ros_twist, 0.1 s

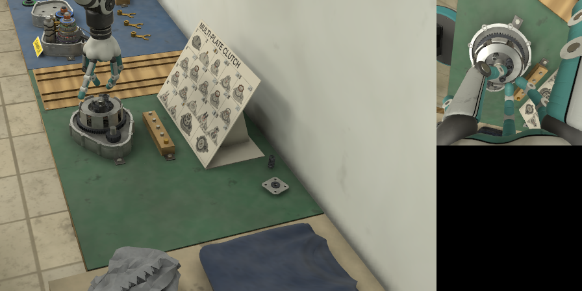R 522 380 963, 0 0 -100, 89 -45 0, 23, tips 0 -19 147, 112 -36 129, 12 16 146, -12 16 147, -113 -37 129. Base. Camera 200 -1163 1859, 34 74 -58, 92 -38 6

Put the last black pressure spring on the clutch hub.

twist: {linear: {x: -0.010, y: -0.007, z: 0.008}, angular: {x: 0.00, y: 0.00, z: 0.00}}
gripper: {position: 0.023}
thumb: {thumb_x: 0.000, thumb_y: 0.000, thumb_z: 0.000}
index: {index_x: 0.000, index_y: 0.000, index_z: 0.000}
middle: {middle_x: 0.000, middle_y: 0.000, middle_z: 0.000}
ring: {ring_x: 0.000, ring_y: 0.000, ring_z: 0.000}
little: {little_x: 0.000, little_y: 0.000, little_z: 0.000}
cmd_vel: {linear: {x: 0.034, y: 0.024}, angular: {z: 0.00}}
